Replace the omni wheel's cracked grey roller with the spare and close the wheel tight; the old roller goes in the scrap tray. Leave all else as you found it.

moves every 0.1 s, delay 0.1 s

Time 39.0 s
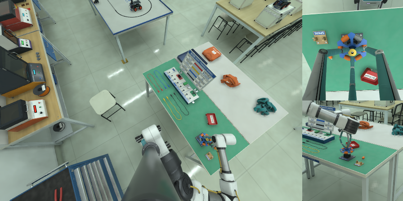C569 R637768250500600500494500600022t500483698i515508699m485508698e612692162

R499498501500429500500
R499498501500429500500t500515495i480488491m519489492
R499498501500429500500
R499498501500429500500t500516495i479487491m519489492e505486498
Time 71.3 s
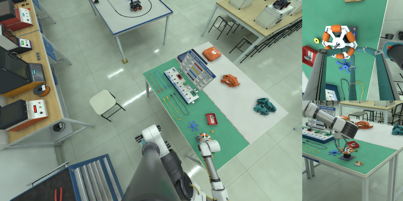C569 R623777250514598515401514501022t500479699i513508698m487508698e604695149

Rt500498500i502501500m497501500
Rt500498500i503501500m497501500
Rt500499500i504502500m496502500
R498498501t500501500i504502501m496502501
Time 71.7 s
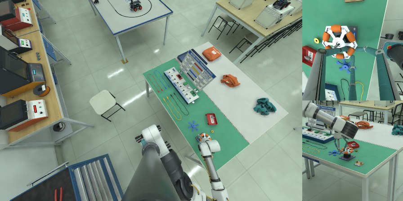C569 R623777250514598515401514501027t500476699i516509699m484509699e604695149

R498494501t500501500i503502501
R498488501
R499482501
R499477502500499500500t500497500i503502500m497502500e506487497
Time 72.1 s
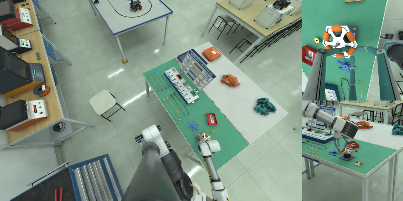C569 R623776250514598515401514501033t500477699i520511699m481511699e604694149

R498474508499498501500t500492500i507504500m493504500
R497474518498497501500
R495481535496494502500
R493489549495492503500
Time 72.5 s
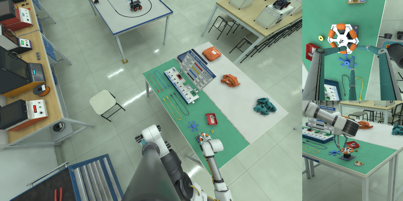C569 R623769251513598515401513500043t500471699i524514700m476514700e607691151

R493496558493491504500
R493500559493491504500
R493505554494491504500
R493510547495491504500
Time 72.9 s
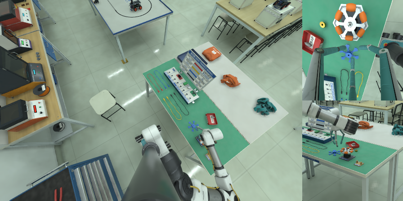C569 R621766268508599509401509489049t500469699i527515700m474515700e614695171

R494519539495491503500
R495527532495492503500
R496535524496493503500
R498537517497495503500
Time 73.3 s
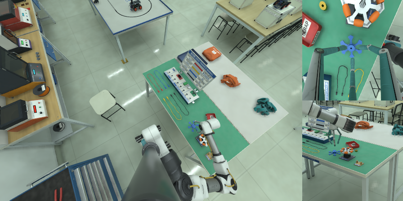C569 R619770280503600504402504480049t500469699i527515700m474515700e616698188

R498532509498496502500
R499524504
R499513501
hold
